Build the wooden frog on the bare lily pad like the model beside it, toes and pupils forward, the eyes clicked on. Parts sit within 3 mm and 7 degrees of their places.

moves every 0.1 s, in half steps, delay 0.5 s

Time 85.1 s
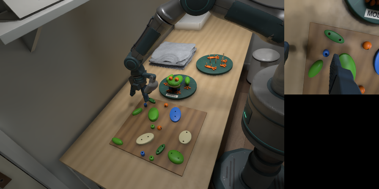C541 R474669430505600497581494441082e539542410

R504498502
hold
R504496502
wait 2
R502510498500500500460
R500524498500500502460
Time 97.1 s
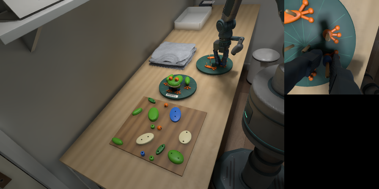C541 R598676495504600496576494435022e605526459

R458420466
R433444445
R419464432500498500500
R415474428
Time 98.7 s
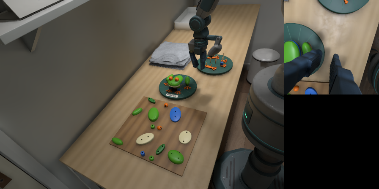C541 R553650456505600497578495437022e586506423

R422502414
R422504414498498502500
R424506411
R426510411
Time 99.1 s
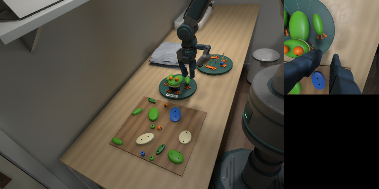C541 R535650439504600497578495438022e577506414

R428514411
R428518411
R430522411500498502500
R432524411
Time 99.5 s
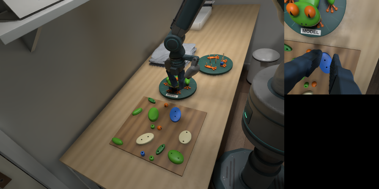C541 R519650422504600497579495438022e569509405

R434526409498498502500
R434526409
R436526409
R436524411
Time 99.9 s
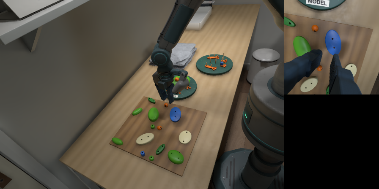C541 R504653403504600497579495439022e559514396

R436524411498498500500
R438524411
R440524413500498502500
R446522420
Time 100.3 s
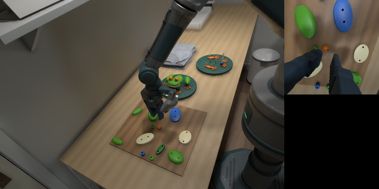C541 R490659385504600497580495440022e550521386

R461520440
R476518463
R489510482
R498504494
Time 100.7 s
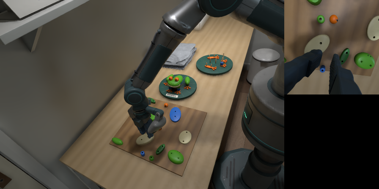C541 R476664366505600497580494440022e541532376

R500498498
hold
hold
hold
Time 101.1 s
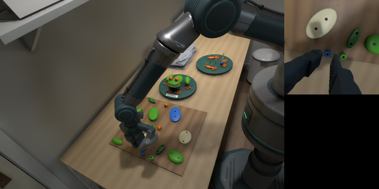C541 R468668355504600498580495441022e536541368

hold
hold
R504496506
hold
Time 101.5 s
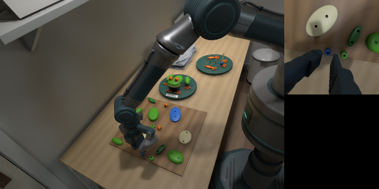C541 R468669354504600497580495441022e536542368

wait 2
R504508500500500500503
R506522500
R506534500
R506538500
R506536500
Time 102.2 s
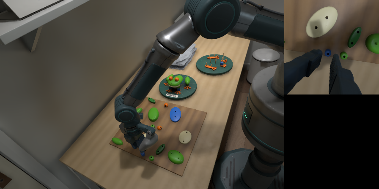C541 R468669354504600497580495441022e536542368

R504526500
R502520500
R502514502
R504508502
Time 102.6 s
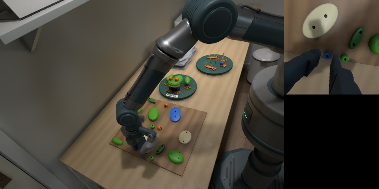C541 R468674354504600497580495441025e534544368

hold
hold
hold
R502496500500500500488
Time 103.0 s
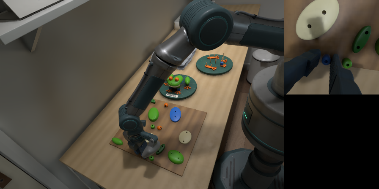C541 R468680354504600497580495441025e532549367

hold
hold
hold
hold
hold
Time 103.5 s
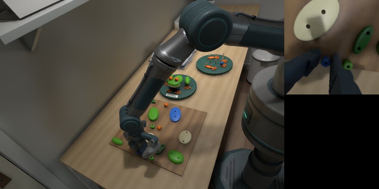C541 R469681354504600497580495441025e532550367

R502498502498500500494
hold
hold
hold
hold
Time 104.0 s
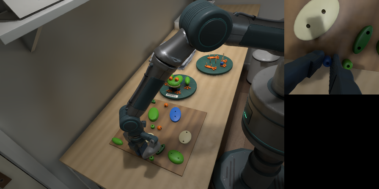C541 R469681354504600497580495441017e532550367

hold
hold
hold
R504498500
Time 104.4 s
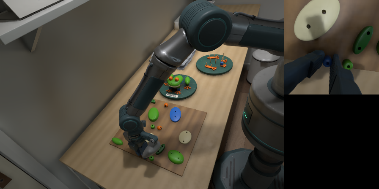C541 R468681354504600496580494441017e532550367

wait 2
R502498500
R502486502
R504466502
R515446517
R532434543
R551438568
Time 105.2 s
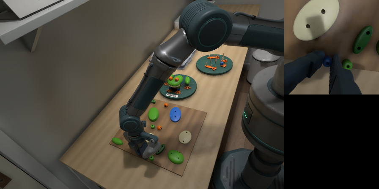C541 R469681354504600496580495441017e532550367

R562450583
R568464589502502500500
R568468591
R570468591
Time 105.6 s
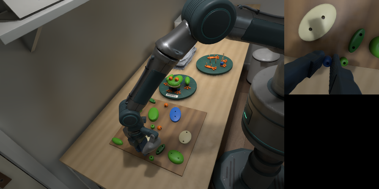C541 R470674356504600496580495441017e534545368

R570468591
R570468591500502498500
R570468591
R572468591
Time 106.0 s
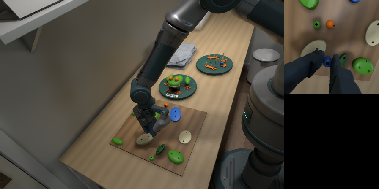C541 R483665373503600496580495440017e542530377

R572468589
R572470589502502498500
R574472589
R574476591
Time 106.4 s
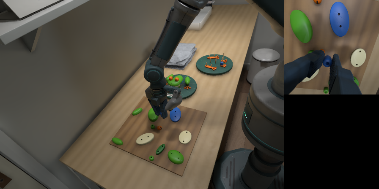C541 R496660389503600496580495440017e551520388

R576480591
R576486589
R576490589502502500500
R578494588
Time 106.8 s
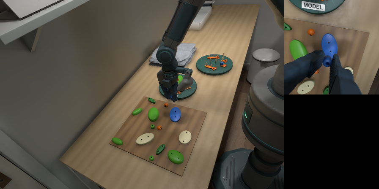C541 R512653410504600496579495439017e561512398

R580496588
R580498586
R580498586502502498500
R580500586
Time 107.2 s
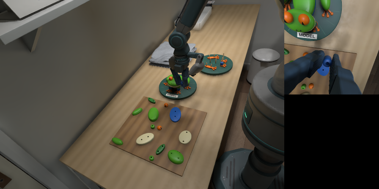C541 R526650426504600496579495439017e572507407

R580500586
R582502584
R582504584502502498500
R582506582
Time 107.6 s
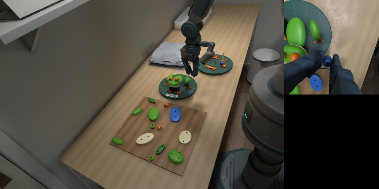C541 R544649447503600496578495438017e581505416

R582508582
R584512582
R584514582502502500500
R584516580
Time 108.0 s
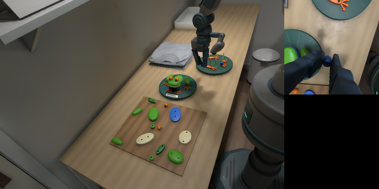C541 R561650465503600496578495437017e589506425

R584516580
R584518578
R582518576
R567520563502502498500
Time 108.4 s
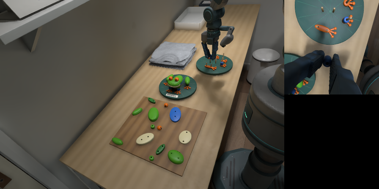C541 R576652480504600496577495436017e597509436

R546520544
R525514525
R513506511
hold
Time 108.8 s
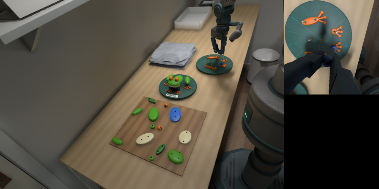C541 R593656496503600496576495436017e606514446

hold
hold
hold
hold
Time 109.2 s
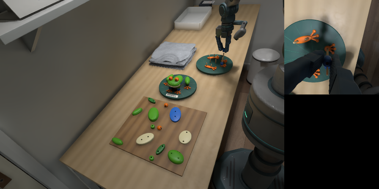C541 R604660507504600496576495435017e611519453

R500498496
hold
R500498496
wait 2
R500500496
R500504496
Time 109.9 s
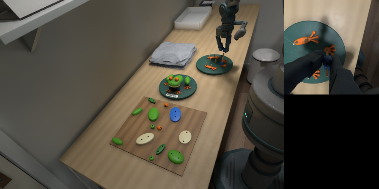C541 R604660507504600497576495435017e612520454

R498508496
R500508496
R500508498
R502508498
R502510498
R502508498
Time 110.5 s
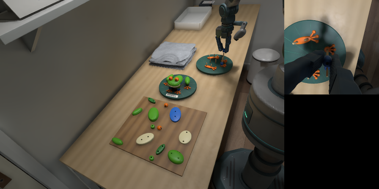C541 R604661507504600497576495435017e611520454

R500508498
R500508498
R502510496
R502508496
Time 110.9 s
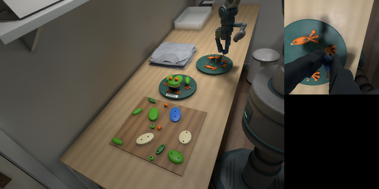C541 R604663507504600497576495435017e611521455

R502508498
R500508498
R500510498
R502508498
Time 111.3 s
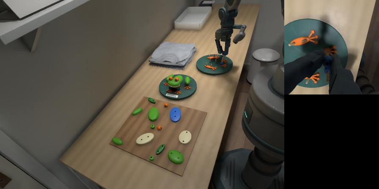C541 R604665507504600497576495435017e611523457

R502508498
R502508498
R500510496
R500510496
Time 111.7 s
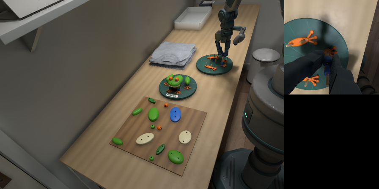C541 R604668507504600497576495435017e610524458

R502508498
R502508498
R502508498
R500508498
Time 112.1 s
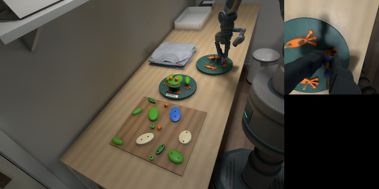C541 R604670507504600497576495435017e610526459

R500508498
R500510496
R502510498
R502508498
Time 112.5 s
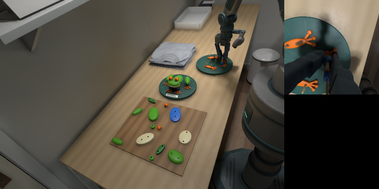C541 R604673507504600497576495435017e610527460

R502506498
hold
hold
R502498498
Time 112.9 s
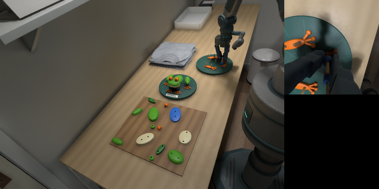C541 R604675507504600497576495435017e610529462

hold
hold
hold
hold
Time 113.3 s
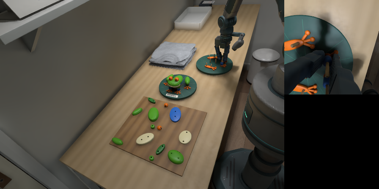C541 R604676507504600497576495435017e610530462

hold
hold
hold
R502498498500500500510
